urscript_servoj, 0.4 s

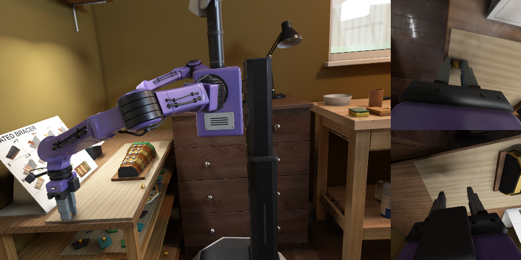R joints 126 61 48 115 -53 -89 -113, 454 -276 130, 0 0 -100, -9 100 0, 53. L joints 96 65 63 86 70 82 1, 521 421 21, 0 0 -100, 8 -100 0, 27. Torso joints 690. Base. Camera -12 1118 444, 15 -96 -24, -99 -13 -8
servoj([2.1948, 1.0713, 0.8382, 2.0126, -0.9216, -1.5548, -1.9638]) # right
rq_move(111) # right
servoj([1.6743, 1.1384, 1.1064, 1.5056, 1.2291, 1.4278, 0.0185]) # left
rq_move(180) # left
set_torso([0.690])
set_base([0.000, 0.000, 0.0000])

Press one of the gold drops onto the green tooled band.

servoj([2.1953, 1.0724, 0.8379, 2.0137, -0.9220, -1.5551, -1.9635]) # right
servoj([1.6962, 1.1444, 1.1062, 1.5295, 1.2186, 1.4521, 0.0263]) # left
rq_move(232) # left
